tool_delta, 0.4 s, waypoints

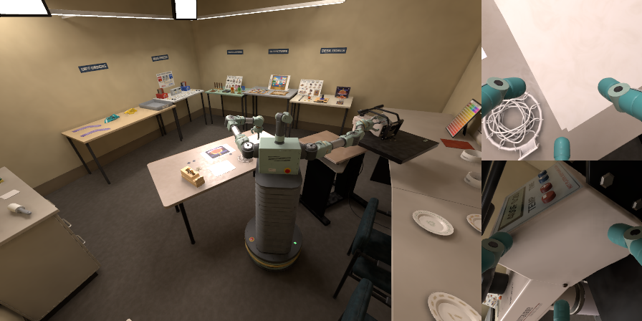R 1159 743 1609, 78 29 56, -25 96 -16, 99, tips 0 -60 146, 57 23 147, -44 25 147. L 125 856 1759, -4 83 55, 83 -28 48, 79, tips 0 48 146, 41 -23 147, -41 -23 147. Base. Camera 1112, -3 55 83, 100 5 0

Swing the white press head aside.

R496501504498499498489t500507500i489503499m498501500 L500499501500500500501t500500500i500500500m500500500 B500500501
